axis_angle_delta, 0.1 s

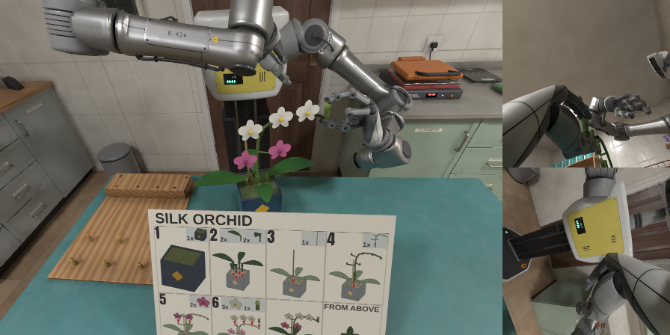R 369 91 351, -12 60 -79, -98 -17 2, 14, tips 15 29 134, 16 72 136, 6 47 80, -11 44 71. L 485 180 308, -11 -99 11, -17 -9 -98, 39, tips 14 -25 133, 26 -74 134, 7 -85 135, -11 -45 64. Base. Camera 1025 -40 593, -78 4 -63, 8 100 -5

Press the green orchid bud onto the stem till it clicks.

right position: 0.0 0.0 0.0; gripper: 1.3; thumb: 0.0 0.1 0.0; index: 0.0 0.0 0.0; middle: 0.0 0.0 0.0; ring: 0.0 0.0 0.0
left position: 0.0 0.0 0.0; rotation: 0.18 0.97 -0.19 0.1; gripper: 2.3; thumb: 0.1 -2.5 -0.7; index: -0.2 0.9 -0.2; middle: 0.0 1.9 -0.5; ring: 0.0 -0.1 -0.3
base: 0.0 0.0 0.0
